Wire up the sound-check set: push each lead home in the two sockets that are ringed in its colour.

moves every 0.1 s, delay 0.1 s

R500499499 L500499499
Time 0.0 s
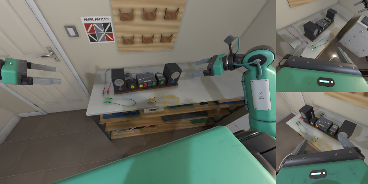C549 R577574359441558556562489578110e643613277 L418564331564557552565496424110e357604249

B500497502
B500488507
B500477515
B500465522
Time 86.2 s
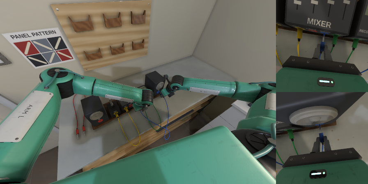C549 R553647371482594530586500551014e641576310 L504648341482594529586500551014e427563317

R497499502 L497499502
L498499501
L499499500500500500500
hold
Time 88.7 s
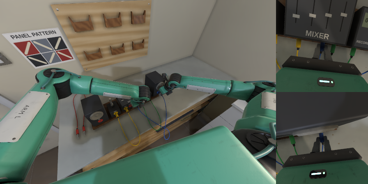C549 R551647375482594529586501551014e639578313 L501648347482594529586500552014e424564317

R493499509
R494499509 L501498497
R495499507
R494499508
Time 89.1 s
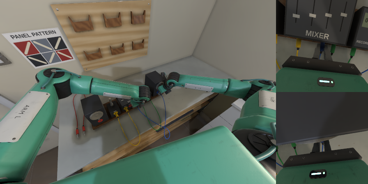C549 R549647377483594528586501551014e637577316 L501648348482594529586500552014e424563317

hold
hold
R494499509
R494499510503500501500
hold
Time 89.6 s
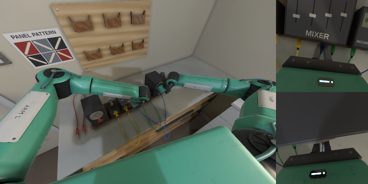C549 R549647377483595527586501551014e636578317 L500648348482594530586500552014e424564317

R494498509 L501498497
R496498505 L498498502
R499498500 L495498507
R500498498 L493498509
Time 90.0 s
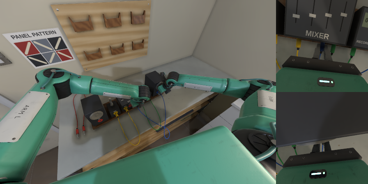C549 R549647377483594528586500551014e636578316 L501647348483594528586501551014e423564317

R500498497
R500498497 L495499506
R500498497500500500512 L497499502503499501512
R500498498499500500500 L498499501
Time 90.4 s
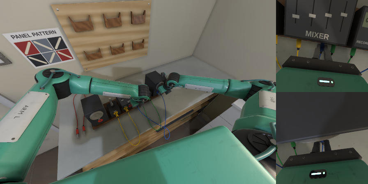C549 R549647377483594530586500551014e637578315 L501647347483595528586500551014e423564317

R499496499499500500500 L501498497e505497501
R501490497 L503492494501501501500e504491501
R502482494500499500500 L503483493e502488501
R503470491501496499500 L502470491500504501500
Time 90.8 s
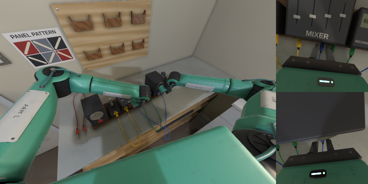C549 R550643375482594528586501551026e639576314 L502644346482594530586500551026e425560317

R501460488503492498500 L499460488500508501500
R496457487505489496500 L490456488501513501500
R489459487506486495503 L478458490501516501503
R481463489506484495500e494490509 L467462492501517501500
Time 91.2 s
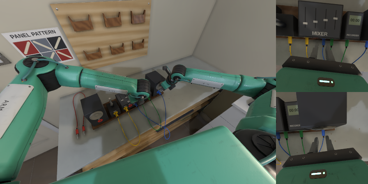C549 R548626371482593532577493563026e641571312 L497627342486593533593502536029e416548315

R476466491506484495505 L460466494502517502500
R474468492506484495500 L456468495502517502500
R474470491506485494500 L456469496502516503503
R474471492505486494500 L457470496502515503500e453479470
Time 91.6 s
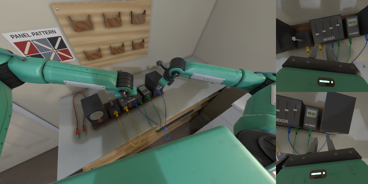C549 R539613367482592536559481578031e636568318 L480613340492592539599504512032e396539305

R476473493505487495500 L460473496502514503500e457481469
R482479494504490497500 L469479496501511502500e469489475
R489486495503493498500 L480486497501507501500e481494483
R495493497 L491493498
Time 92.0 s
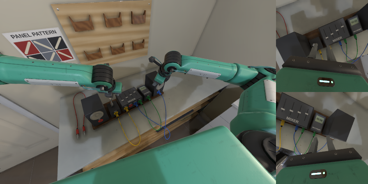C549 R532605365482591538547474585031e632566324 L468605339496591541600506496032e384533296

hold
R500499500500500500500
hold
R499499499
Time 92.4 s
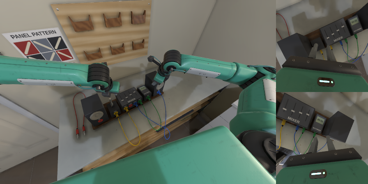C549 R531604365481590538545473585031e631566325 L467604339496591542600507495032e381533293

R499499498 L499499499
R499499498 L499500499
R498499498 L498500500
hold
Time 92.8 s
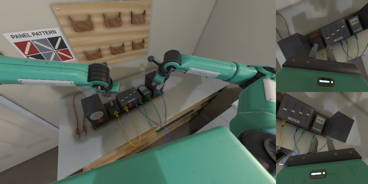C549 R531604365481590538545473585031e631566325 L467605339496591542600507495032e381533293

L499499499
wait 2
B498502501
B491508503
B481517507
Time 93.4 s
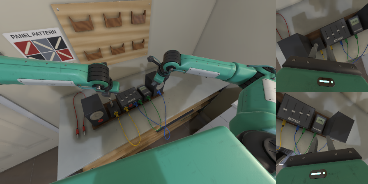C549 R530605365481590538545473585031e629566324 L466605339496591542600507495032e380533291

B472525511
B464532514
B458538516
B453542517
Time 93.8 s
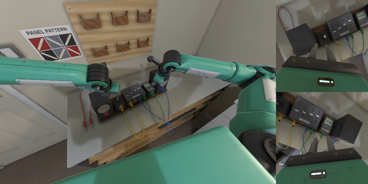C549 R530604364481590538545473585031e630566325 L466604339496591542600507495032e380533292

B452543518
B452542519
B455540518
B458537516
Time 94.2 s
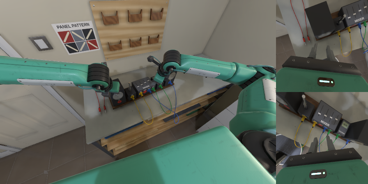C549 R530604365481590539545473585031e629566323 L467604340496591542600507495032e380533290

B466530513
B474523510
B483515507
B493507503
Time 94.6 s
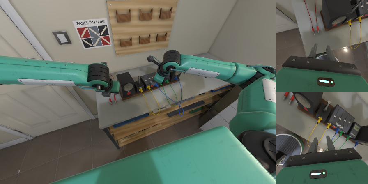C548 R531604366482590539545473585031e630566326 L467604340496591542600507495032e381533294

hold
hold
hold
hold
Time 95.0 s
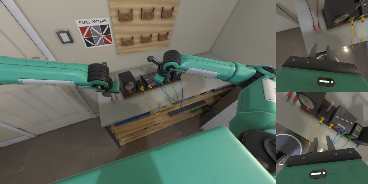C549 R530605365481590538545473585031e630566325 L466605340496591542600507495032e381533293

L499498496
hold
hold
hold
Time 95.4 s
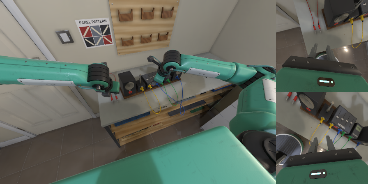C549 R530604365481590539545473585031e630566325 L467605340496591542600507495032e381533294

hold
hold
R498498499500498499500 L498500500499502501500
R497498501500495497500 L498502502498506502500
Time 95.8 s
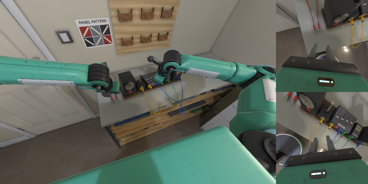C549 R530604365481591538544473586031e630566325 L466605340496591541600507494032e381533293

R495498502499491495500 L496505505497510503500
R492498503498488494500 L495507506496514505500
R491497504498486493500 L494508507495516505500
R491497504498485492500 L494508508494518505500
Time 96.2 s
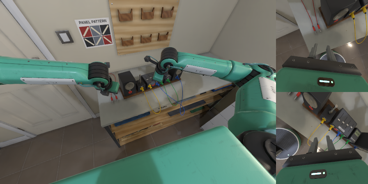C549 R528604367483592534530472591031e628565327 L465607342497593537597512478032e381534293

R491496504498484492500 L494508508494518505500
R491496504497484493500 L494508508495518505500
R492497504497484493500 L494508508495518505500e501503502
R492497504497484493500 L494508508495518504500e501503502
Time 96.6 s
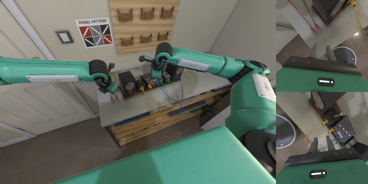C549 R525603369486595527505474596031e622564332 L463611346499595530586516452032e380536294

R492497504497484494500 L494508508495519503500
R491496505497484494500 L494508508495519503500
R491496505497484494500 L494508508495519503500
R491496504497484495500 L494508508495519503500
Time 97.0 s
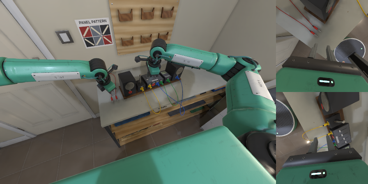C549 R521602372490598518477480595031e614562337 L460616351501598521567515427032e381539295

R492497504497484495500 L494508508496519503500
R492497504497484496500 L495508508496518502500
R491496504496484496500 L494508508495518501500
R492496504496483496500 L494508508495519501500
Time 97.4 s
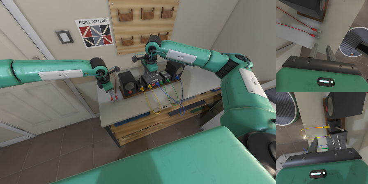C549 R518601374492599512456486589031e610562340 L458619354502599515547512412032e381542296

R491496504496483496500 L494508508496519501500
R492497504496484496500 L494508508496519501500
R492497504496484497500 L494508508496519500500
R492497504496483497500 L494508508496519500500
